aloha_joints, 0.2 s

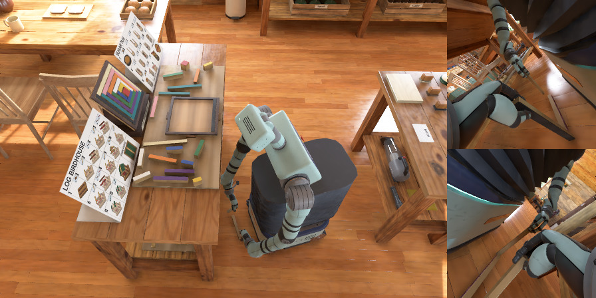R joints 36 18 -43 37 128 -53 -123, 329 -101 190, -1 25 -97, -7 96 26, 0, tips -3 42 97, 17 35 100, 2 48 104. L joints 28 13 -26 39 126 -52 -120, 330 87 195, 2 -34 -94, -26 91 -33, 3, tips 13 -32 104, 18 -49 106, 3 -45 105. Torso joints 20. Base. Camera 630 749 2048, -15 -58 -80, -96 27 -1
[0.494, 0.224, -0.459, 0.682, 2.191, -0.900, -2.094, 0.03, 0.013, -0.032, 0.104, 0.018, -0.049, 0.106, 0.003, -0.045, 0.105, 0.625, 0.309, -0.750, 0.641, 2.226, -0.924, -2.139, 0.00, -0.003, 0.042, 0.097, 0.017, 0.035, 0.100, 0.002, 0.048, 0.104, 0.020, 0.000, 0.000, 0.000]

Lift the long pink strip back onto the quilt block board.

[0.480, 0.239, -0.494, 0.741, 2.134, -0.830, -2.051, 0.00, 0.022, -0.057, 0.092, 0.016, -0.021, 0.090, 0.003, -0.046, 0.106, 0.647, 0.279, -0.733, 0.567, 2.239, -0.943, -2.173, 0.00, 0.015, 0.053, 0.095, 0.016, 0.030, 0.098, 0.004, 0.039, 0.100, 0.020, 0.000, 0.000, 0.000]
